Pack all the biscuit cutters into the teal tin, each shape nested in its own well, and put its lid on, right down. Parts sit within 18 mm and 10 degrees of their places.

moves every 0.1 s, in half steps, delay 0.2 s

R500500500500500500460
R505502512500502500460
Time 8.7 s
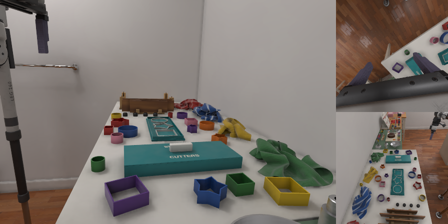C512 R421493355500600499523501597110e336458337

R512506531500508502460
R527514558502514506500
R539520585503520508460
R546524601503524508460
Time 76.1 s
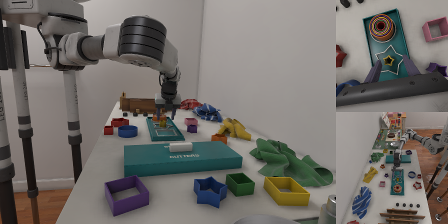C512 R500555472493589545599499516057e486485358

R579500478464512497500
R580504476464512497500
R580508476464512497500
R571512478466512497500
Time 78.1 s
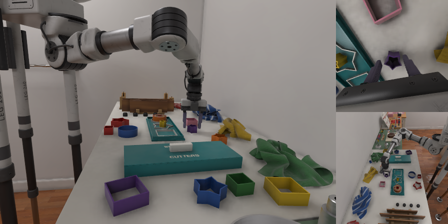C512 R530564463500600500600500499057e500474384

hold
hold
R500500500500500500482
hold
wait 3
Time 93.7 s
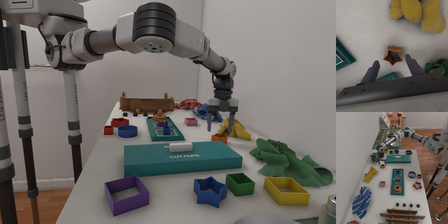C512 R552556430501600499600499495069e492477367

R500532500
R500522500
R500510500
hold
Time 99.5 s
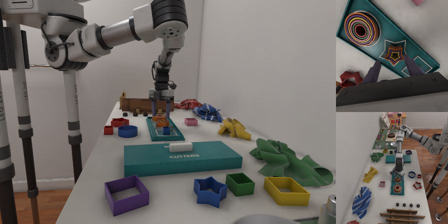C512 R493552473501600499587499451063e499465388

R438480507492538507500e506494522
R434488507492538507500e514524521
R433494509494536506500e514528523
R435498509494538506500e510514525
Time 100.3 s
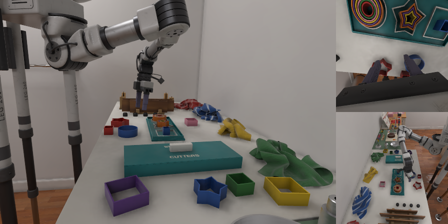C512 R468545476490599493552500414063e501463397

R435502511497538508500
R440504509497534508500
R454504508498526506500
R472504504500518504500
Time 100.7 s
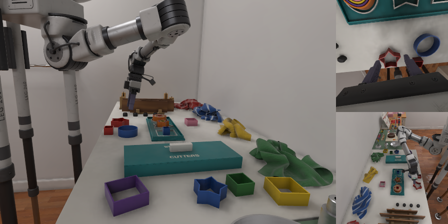C512 R454546478483598495528499404063e502462403

R488502503
hold
R500500500
hold
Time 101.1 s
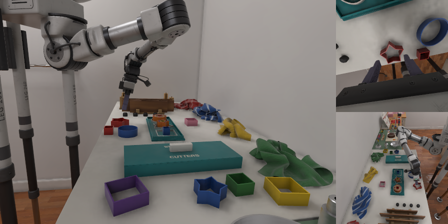C512 R449546479480598496517500402063e502462406

hold
B500496500
B499488500
B499479500
B498471499
B498465499
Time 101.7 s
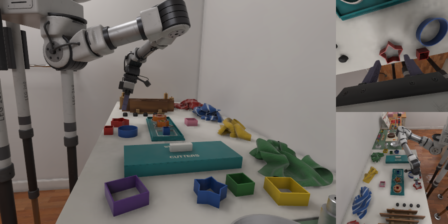C512 R449546478480598496517500402063e502462404

B497461499
B497460499
B497461499
B498464499
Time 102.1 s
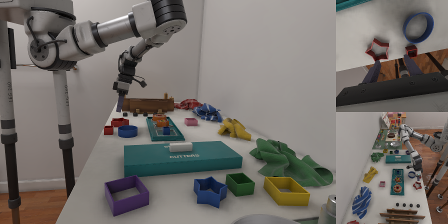C512 R445546465480598496517500401063e498462391

B498468500
B498475500
B499484500
B500493499
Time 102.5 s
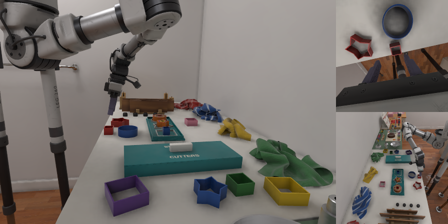C512 R441546451480598497517500401063e493462376

hold
hold
hold
hold
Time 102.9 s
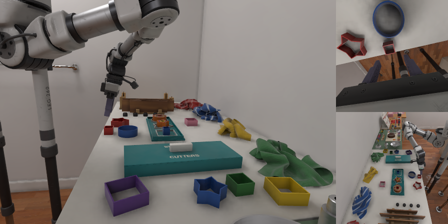C512 R440546446480598497517500401063e492462372

hold
R498508504500498500486
R497520508
R497540508
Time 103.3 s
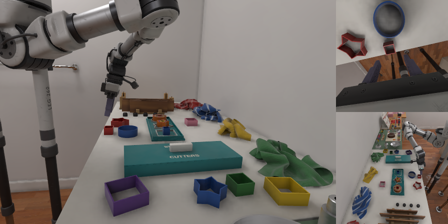C512 R440546446480598497517500401063e492462372

R498558502
R500568500
R500566500
R502550500
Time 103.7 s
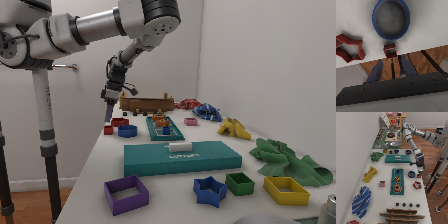C512 R439555447480598496518500402049e493465376

R500530500
R500514500
hold
hold
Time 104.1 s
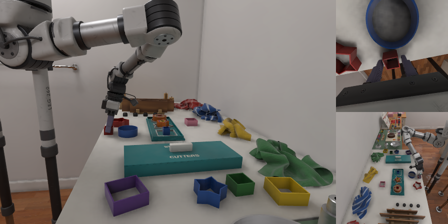C512 R439564447480598496518500402049e495471379

hold
hold
R500500500500500500485
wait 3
R500496500
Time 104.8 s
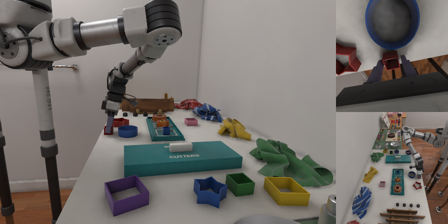C512 R439565447480598496518500402041e495471379

R500480500
R504460500500500500497
R518434499500500500497
R538418499500500500497
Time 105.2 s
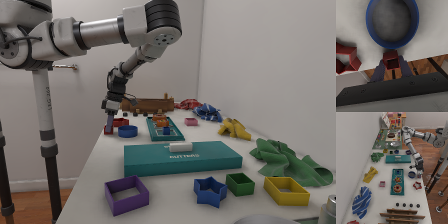C512 R439563447480598496518500402036e495470379

R566428499
R588450497
R602474498
R608490498
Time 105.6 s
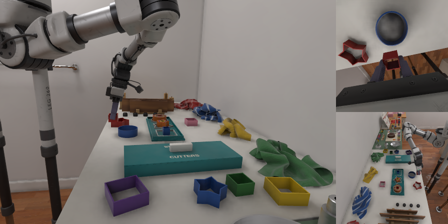C512 R444551447480598497518500402036e492463371

R608498498
R608500496
R608502498
R610506497
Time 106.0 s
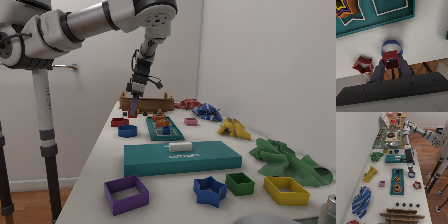C512 R465546446480598496518500402036e491464362

R608514498e508530503
R600522498
R574534498
R544538499
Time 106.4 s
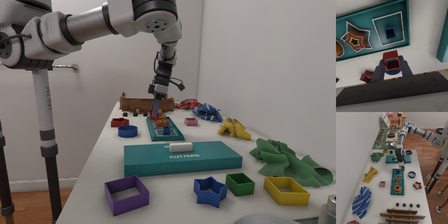C512 R489547445480598496518500402036e491467361

R518528501
hold
hold
hold
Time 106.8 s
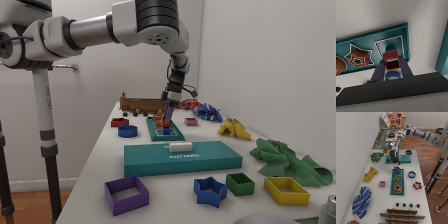C512 R500553445480598496518499402036e493473362

hold
R498504500
R498508500
R498518500
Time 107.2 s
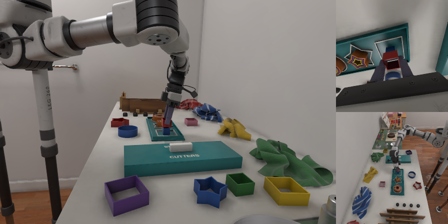C512 R500553445480598496518499402036e493473363

R500526500
R500534500
R502536500
R500530500500502500500
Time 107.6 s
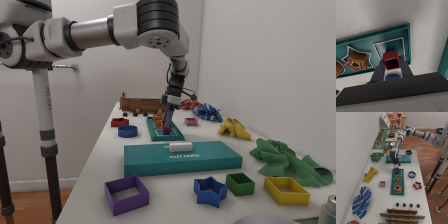C512 R500557445480598496518499402036e493474363

R500520500
hold
R500502500
hold
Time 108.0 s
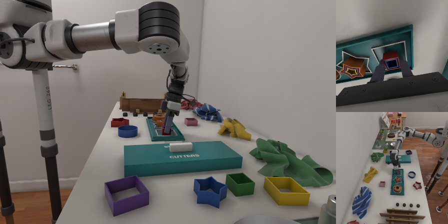C512 R500563445480598496517500401036e494478364

hold
R500500500500500500522
hold
hold
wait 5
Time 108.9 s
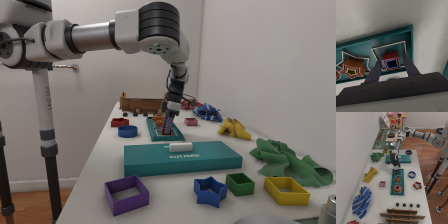C512 R500563445480598496517500401056e494478364

R500490500
R500472500
R507450485
R521438458500498498500
R535444429502498496500
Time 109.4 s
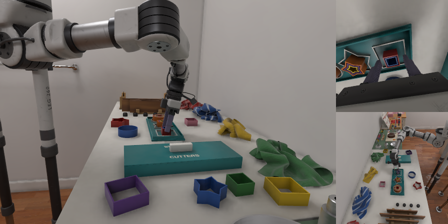C512 R500559445480598496517500401058e494476363

R543464410502498494500
R546486400502498494500
R548496398500496494500
R550500398500496494500
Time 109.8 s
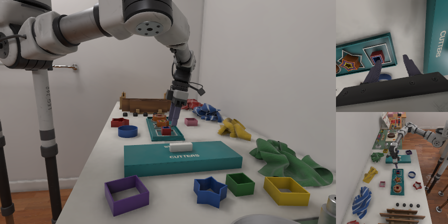C512 R507550430484599497518500402058e489470352

R550500398500498494500
R550500398502498494500
R550500398502498494500
R550500398502498494500
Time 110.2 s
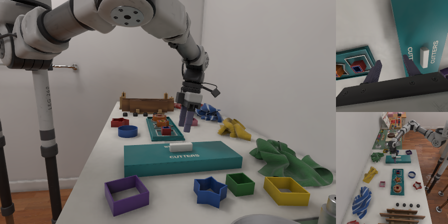C512 R517550410487599497520499402058e482468338

R550502398502498494500
R550502398499498492500
R550500398499498492500
R550500400502496494500
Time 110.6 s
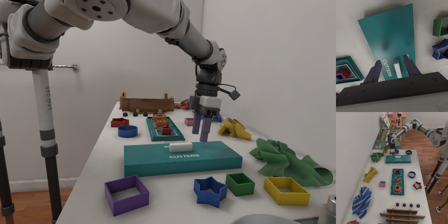C512 R527550389492600498522500402058e474469327

R550502398502496494500
R548506398502498494500
R548514400501498492500
R542524416
